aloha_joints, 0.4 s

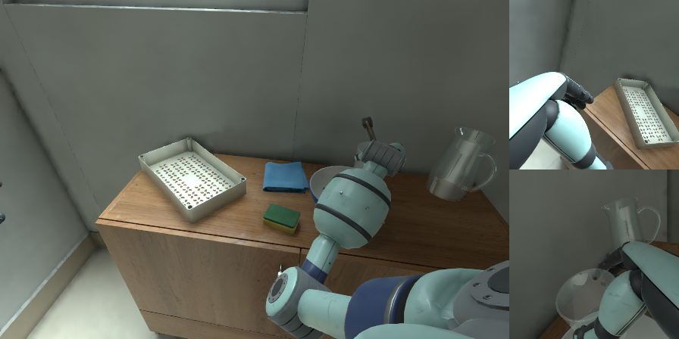R joints 35 -2 61 113 -26 -65 53, 437 -674 184, 70 -31 -64, -40 -92 1, 70, tips 15 6 124, 21 91 126, 4 91 125, -13 86 122. L joints 48 29 -22 117 55 -89 79, 558 93 330, 1 -76 -65, -97 -16 17, 96, tips 15 12 123, 21 -106 124, 4 -106 125, -13 -107 122. Torso joints 431. Camera 121 -51 591, 65 -47 -60, -58 -82 1
[0.831, 0.508, -0.381, 2.044, 0.965, -1.555, 1.373, 1.00, 0.015, 0.012, 0.123, 0.021, -0.106, 0.124, 0.004, -0.106, 0.125, -0.013, -0.107, 0.122, 0.604, -0.027, 1.069, 1.976, -0.461, -1.133, 0.923, 0.73, 0.015, 0.006, 0.124, 0.021, 0.091, 0.126, 0.004, 0.091, 0.125, -0.013, 0.086, 0.122, 0.431]

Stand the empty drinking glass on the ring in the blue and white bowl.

[0.833, 0.508, -0.380, 2.044, 0.965, -1.556, 1.373, 1.00, 0.015, 0.012, 0.123, 0.021, -0.106, 0.124, 0.004, -0.106, 0.125, -0.013, -0.107, 0.122, 0.431, -0.011, 0.983, 2.086, -0.208, -1.254, 0.875, 0.57, 0.016, 0.030, 0.122, 0.021, 0.076, 0.126, 0.004, 0.083, 0.124, -0.012, 0.084, 0.122, 0.430]
